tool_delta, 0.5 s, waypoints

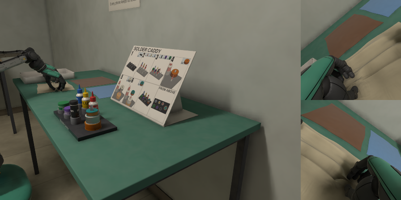R -553 320 1214, -3 100 9, 84 -2 53, 16, tips 16 38 120, 20 65 124, 4 74 124, -13 70 122, -28 72 109. L -646 319 1381, 7 100 -7, -88 3 -47, 24, tips 16 -34 121, 21 -69 124, 4 -77 124, -13 -75 122, -28 -77 109. Base. Camera 334, 0 30 95, 100 0 0

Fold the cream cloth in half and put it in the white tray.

R500500500500500500531t499477504i501514502m500506501r500507500l501507500 L500501501500500500526t499521504i500491502m500499501r500497500l500497500 B500500500
